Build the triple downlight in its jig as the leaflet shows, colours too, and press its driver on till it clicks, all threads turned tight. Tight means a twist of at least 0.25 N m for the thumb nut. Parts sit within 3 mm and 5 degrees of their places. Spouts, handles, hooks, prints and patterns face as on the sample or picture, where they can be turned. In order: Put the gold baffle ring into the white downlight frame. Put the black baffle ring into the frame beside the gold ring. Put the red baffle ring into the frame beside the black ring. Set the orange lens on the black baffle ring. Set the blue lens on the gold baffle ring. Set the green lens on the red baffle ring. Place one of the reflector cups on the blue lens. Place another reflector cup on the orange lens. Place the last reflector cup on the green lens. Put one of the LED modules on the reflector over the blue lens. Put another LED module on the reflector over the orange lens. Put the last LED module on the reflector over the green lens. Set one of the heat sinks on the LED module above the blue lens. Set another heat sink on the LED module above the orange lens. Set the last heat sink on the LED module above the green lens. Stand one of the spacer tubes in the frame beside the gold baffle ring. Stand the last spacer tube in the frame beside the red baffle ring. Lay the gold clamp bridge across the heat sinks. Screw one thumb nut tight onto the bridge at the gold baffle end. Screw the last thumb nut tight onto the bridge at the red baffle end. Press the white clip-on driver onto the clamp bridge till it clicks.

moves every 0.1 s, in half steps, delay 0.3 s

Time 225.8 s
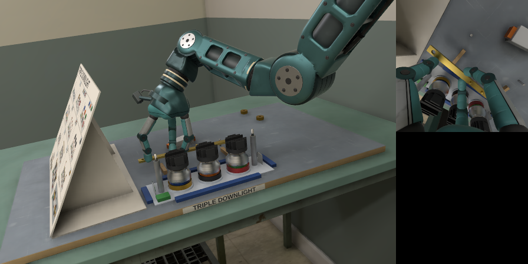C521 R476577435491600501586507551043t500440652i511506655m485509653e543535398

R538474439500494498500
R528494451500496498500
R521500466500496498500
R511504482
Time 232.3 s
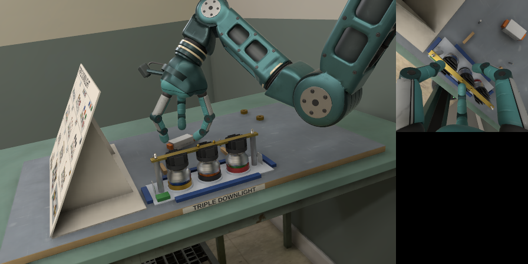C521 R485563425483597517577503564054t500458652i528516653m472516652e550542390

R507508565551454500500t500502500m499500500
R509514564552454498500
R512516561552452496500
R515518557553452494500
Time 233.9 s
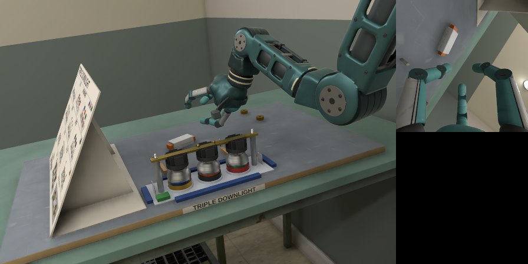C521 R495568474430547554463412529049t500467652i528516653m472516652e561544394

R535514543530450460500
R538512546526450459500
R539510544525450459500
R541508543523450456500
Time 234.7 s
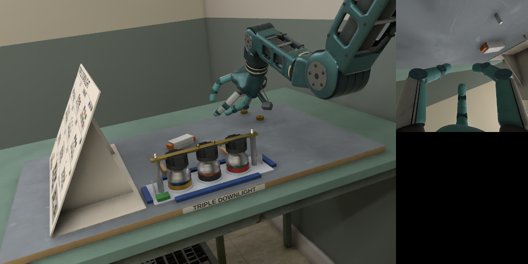C521 R510575492433570524429448453049t500467652i528516653m472516652e560535410

R548498539511448453500
R551496537510448451500
R554498534508448452500
R551504529505450454500
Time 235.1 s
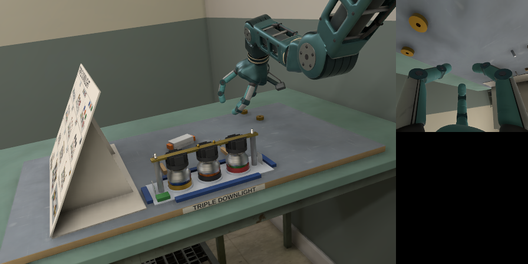C521 R521576500453588510439476424049t500467652i528516653m472516652e559527420

R548510522504456460500
R540512514502464466500
R529512507500474475500
R520510503500482482500
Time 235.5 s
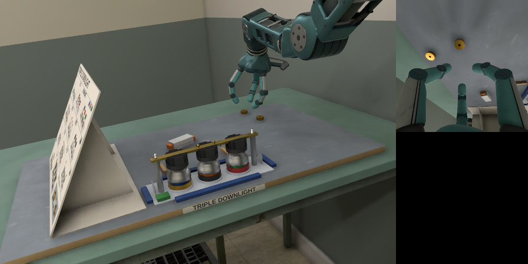C521 R532577507482598502466496406049t500467652i528516653m472516652e557520427

R512508501500490490500
R506504499499494496500
R502502500
R500500500500500500500
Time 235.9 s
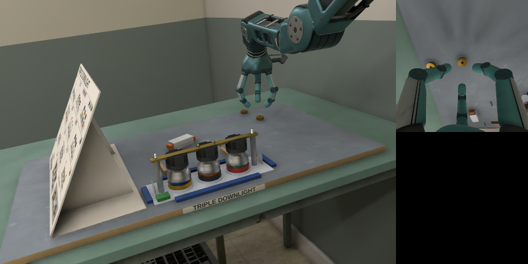C521 R539579508499600501483500401049t500467652i528516653m472516652e557519428

hold
hold
R500520502t500502500i497498500m502499500
R499538504t500505500i495497500m504498500
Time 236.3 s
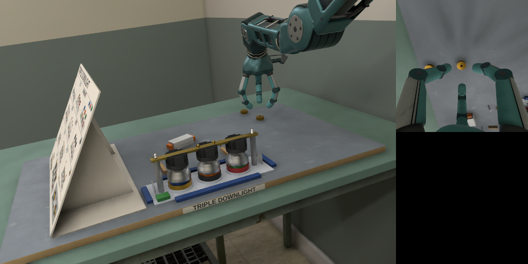C521 R539579508500600500485500401049t500467652i528516653m472516652e557518428

R500546502
R500544502t500505500i496497500m504498500
R500532500t500504500m504498500
R500516500t500502499i496498498m503498499
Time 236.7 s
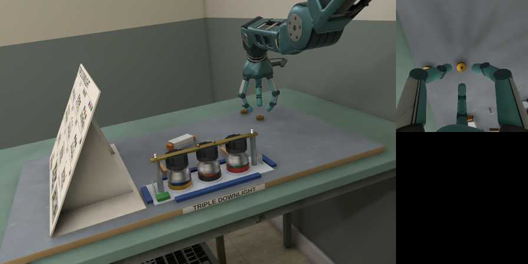C521 R539584509500600500485500401043t500470652i525515653m474515652e557517429

R500508500t500506498i491495497m508496497
R500508500t500501500i499499500m501500500
Rt500504499i495497499m505497499
Rt500498502i504502502m498501502
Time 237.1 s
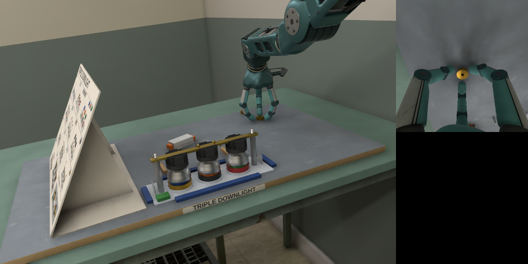C521 R539590509500600500485500401034t500475652i521512652m478513652e556515431

Ri504502501m498501501
Rt500497501
Rt500501501i499499501m501499501
Rt500504500m503498500
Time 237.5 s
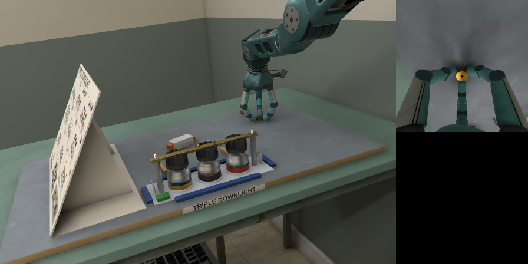C521 R539591509500600500485500401028t500477652i519511652m480511652e556514431

R500500500i496498500
Rt500505500i495497500m505497500
Rt500505500i495497500
Rt500505500m504498500
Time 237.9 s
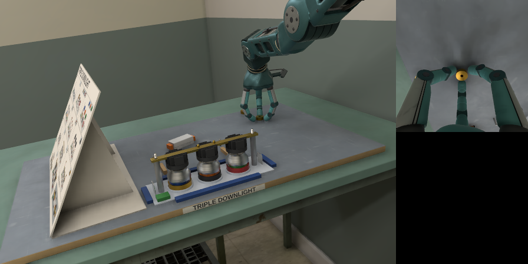C521 R539590509500600500485500401026t500480652i519511653m481511652e556514431

Rt500500499i494497500m500500499
Rt500503498i495497497m505497497
Rt500507496i490494494m510494495
Rt500512495i485492491m515491493
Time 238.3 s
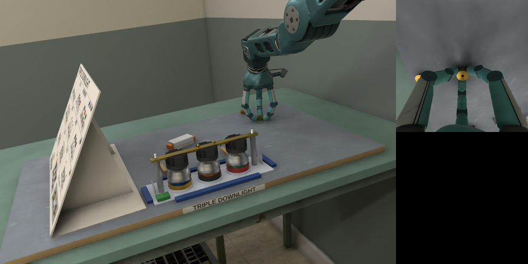C521 R539590509500600500485500401021t500483653i517510654m483510653e556514431

hold
hold
hold
hold
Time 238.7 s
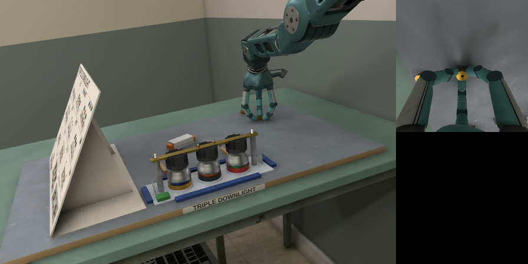C521 R539591509500600500485500401018t500483652i516509652m484509652e556514431

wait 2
R500496500
R500486500e500486500
R500470500e500468500
R500454500e500458500
R500444498e501462494
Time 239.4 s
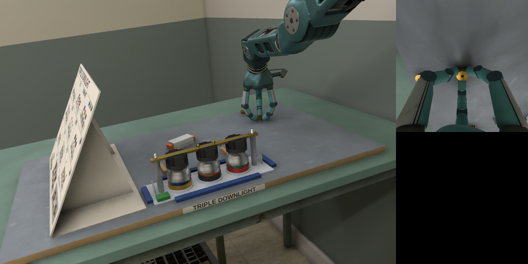C521 R539590509500600500485500401018t500483652i516509652m484509652e556514431

R500444498e501462496
R500452498e500458498
R500456500e500454502
R500456500e500452502
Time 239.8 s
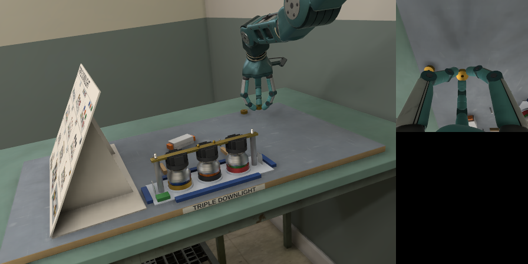C521 R539579509500600500485500401018t500483652i516509652m484509652e556505430

R500454500e500452502
R500454500e500452502
R500462500e499450504
R500476500e499456506
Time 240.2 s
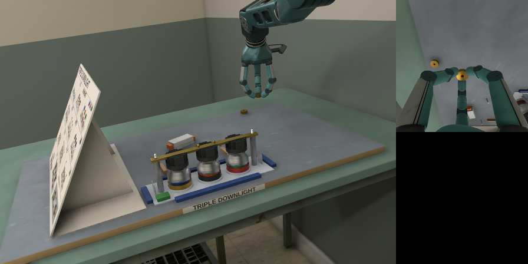C521 R539569509500600500485500401018t500483652i516509652m484509652e556496430

Re499478504
hold
Ri487492493m513491492
hold
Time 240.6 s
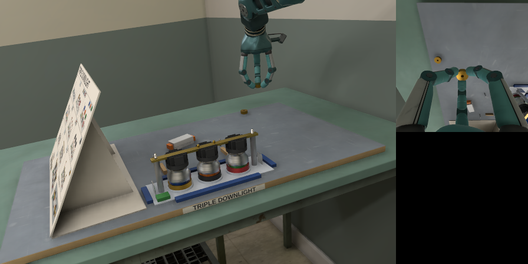C521 R539564509500600500485500401018t500483652i516509652m484509652e556487431

Rm513491492
R497496495500498500500m513491493
R488492483500494500500
R476490465500488500500m513491493
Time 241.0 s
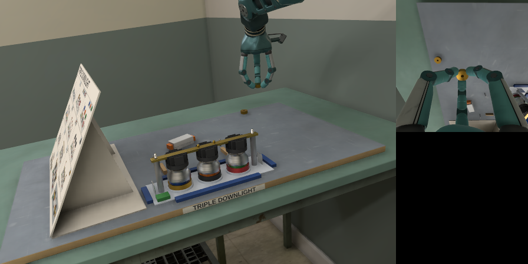C521 R539564509500600500485500401018t500483652i516509652m485509652e556488431

R464490446500482500500m513491493
R453492431500478500500m513491493
R442496418500474500500m513491493
R437496411500470500500m513491493
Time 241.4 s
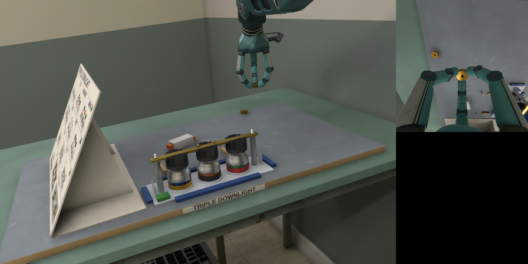C521 R534562502500600500493500400018t500483652i516509652m485509652e556497423

R436498408498468500500m513491493
R434498410498470500500m513491493
R434498410500470500500m513491493
R434500408500470500500m513491493
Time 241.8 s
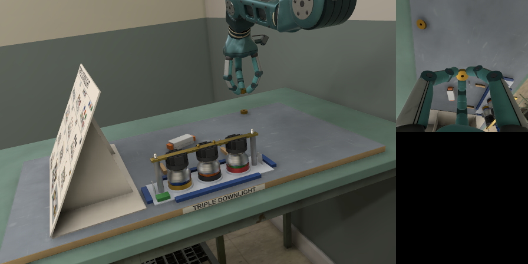C521 R522562484500600500513500401018t500483652i516509652m484509652e555508408

R438500409498470500500m513491493
R436500408498470501500m513491493
R436500408498470501500m513490493
R435500410500470500500m513490493
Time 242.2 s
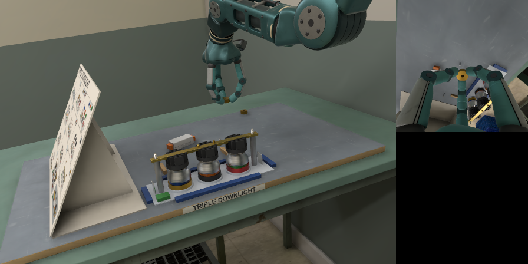C521 R508561465501600501535500406018t500483652i516509652m484509652e554514396

R436500408500468500500m513490493
R434500408498468501500m513490492
R436500408498470501500m513490492
R435500410500470500500m513490492
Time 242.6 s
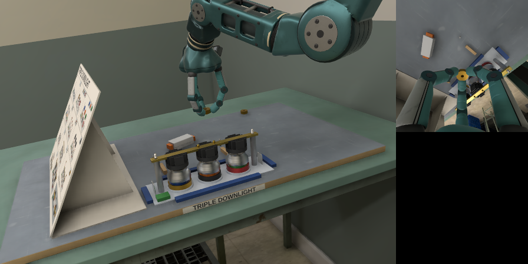C521 R495561446500600501555501416018t500483652i516509652m484509652e552517387

R435500410500470500500m513490493
R439500413498472501500m513490493
R446502425498476501500i487492493m513490493
R457502440500480500500m513490492
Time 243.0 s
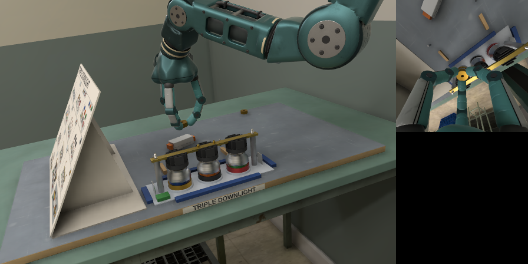C521 R481562426501600501572500430018t500483652i516509652m485509652e549517381

R471502458500486500500m513490492
R482502473500490502500m513490492
R489502485m513490493
R496502493498498500500i487492493m512490493
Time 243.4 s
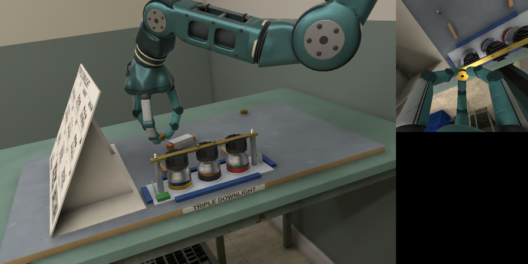C521 R472562413500600501581500442018t500483652i516509652m485509652e546517378

Rm512490493
Rm513490493
Rm513490493
Rm513490493
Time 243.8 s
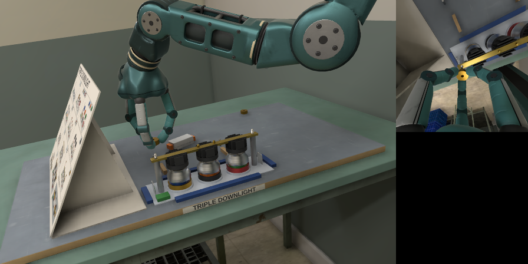C521 R470562411500600500583500444018t500483652i516509652m485509652e545516377

Ri488492493m513490492
Ri488492493m513490492
Ri488492493m513490492
Ri488492494m512490493
R500502500i488492494m512490493
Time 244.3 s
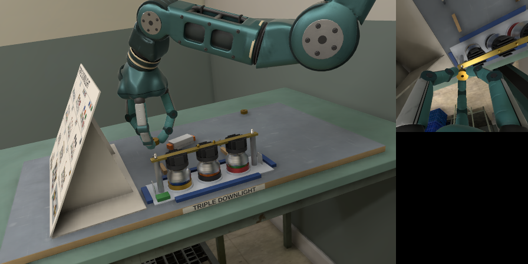C521 R470562411500600500583500444018t500483652i516509652m484509652e545516377

R500508500i488492494m512490493
R500514502500500502500i487492493m512490493
R500516502i487491493m512490493
R500516502i487491493m512490493
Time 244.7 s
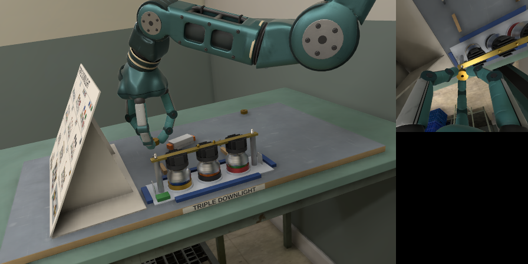C521 R470563411500600500583500444018t500483652i516509652m485509652e545516377

R500516500i487491493m512489493
R500514500i487491493m512489492
R500512500i488491494m512489493
R500510500i488491494m512489493
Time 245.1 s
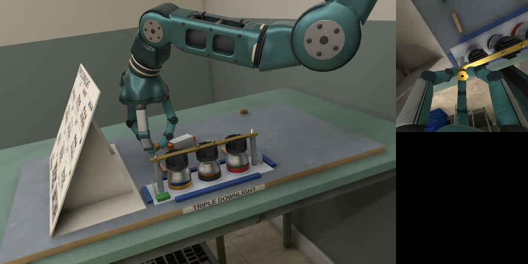C521 R470567411499600500583500444018t500483652i516509652m485509652e546517377

R500508500i488491493m512489493
R500506500i487491493m512489493
Ri487491493m512489492
Ri488491493m512489492
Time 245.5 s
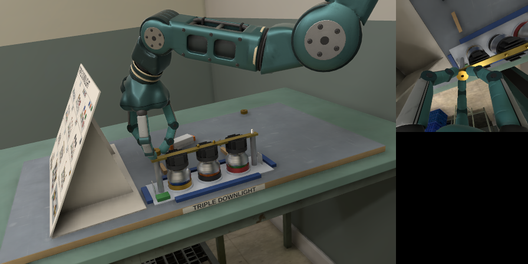C521 R470569411500600500583500444018t500484652i516509653m484509652e546517377

Ri488491493m512489492
R500502500i488491493m512489493
R500502500500504500500t500509496i490493495m510490494
R500502500500518500500t500508497i491494496m509491495
R500502500500538500500t500507497i492494496m508492495
R500502498500562500500i493495497m507492496
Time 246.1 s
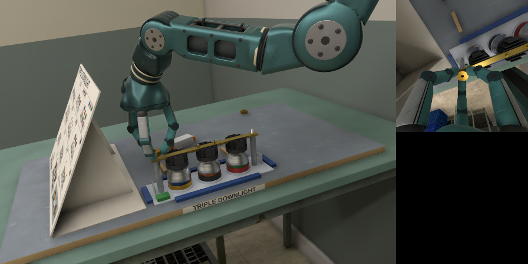C521 R470569411499600500582501443018t500484652i516509652m484509652e546517377

R500502498498584500500t500506497i494496497m506493496
R500502498499604498500i495496498m506493497
R500502498500616498500t500506498i496496498m505494497
R499500498500622498500i495496498m506493497
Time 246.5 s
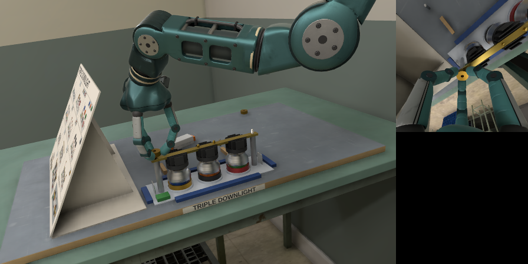C521 R470569411499600499553500415019t500483652i516509653m484509652e543515376

R499500498500624498500i495496498m506493497
R499500498500626498500i496496498m505494497
R499500498500624498500t500505498i497497498m504495498
R498500500498622500500i498497499m503496499
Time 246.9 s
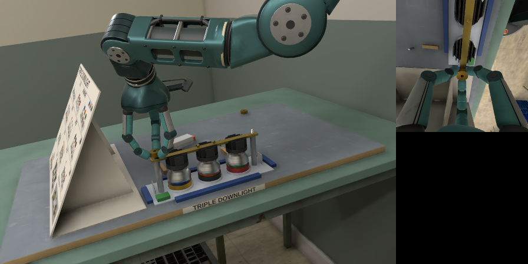C521 R470569411499600500471499404019t500483653i516509653m485509652e529507377

R500500500497622503500t500504498i498497499m502497499
R500500500497624505500i498497499m501497499
R500498500496624507500i498497499m501498499
R500498500499624506500i497497498m502497498
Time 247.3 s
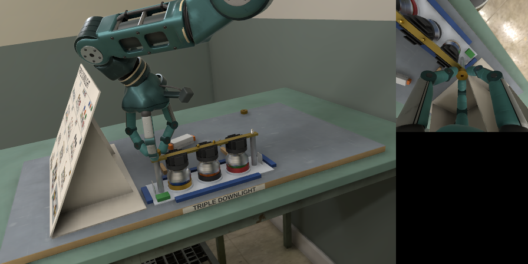C521 R470569411498600500408498461020t500482653i516510653m485509652e515493385

R500498500500618502500t500506498i495496498m504496498
R498498500498604500500t500507497i494495497m505495497
R498500500496586499500i494494497m505495497
R498500500496562499500i494495497m505495497
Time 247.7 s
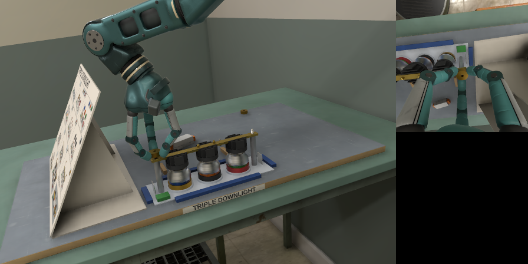C521 R470569411496600503411495545020t500482653i516509653m484509652e514487392

R500498500496538499500i495495497m505495497
R500498500498518500500i495495497m505495498
Ri494494497m505495498
Ri494494497m505495498
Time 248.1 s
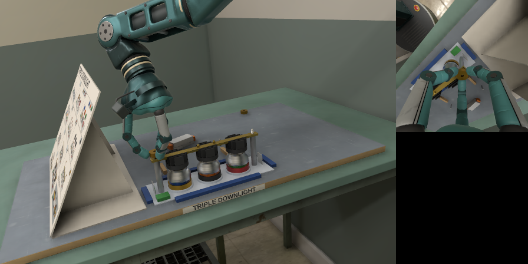C521 R470569411498600503441497581019t500483652i516509653m485509652e517489396

Ri495494497m505495497
R500500500t500504498i497497498m503497498
R498500500500498500500t500501500i499499500m501499500
R498500500500494500500t500499500i501500500m499500500
R500498500500484500500t500498500i501501500m498501500
